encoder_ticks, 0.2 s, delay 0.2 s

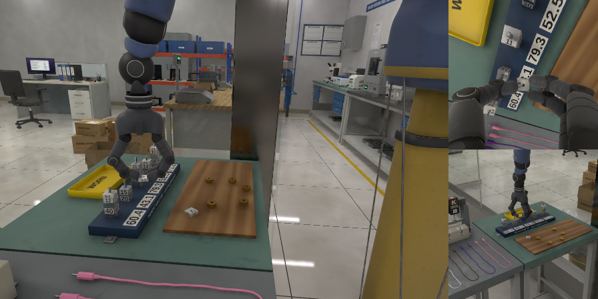R joints -19 111 -94 95 23 14 -2, -30 -954 88, 0 0 -100, -11 99 0, 17, tips 0 -20 159, 15 19 160, -15 19 160. Torso joints 903. Base. Camera 629 -837 373, -94 12 -31, 12 99 3
1836,3311,979,3134,2314,2211,2028,17,0,-20,159,15,19,160,-15,19,160,903,0,0,2048

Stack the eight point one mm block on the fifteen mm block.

1872,3302,957,3069,2303,2264,2188,2,0,-11,153,15,12,157,-15,11,156,903,0,0,2048
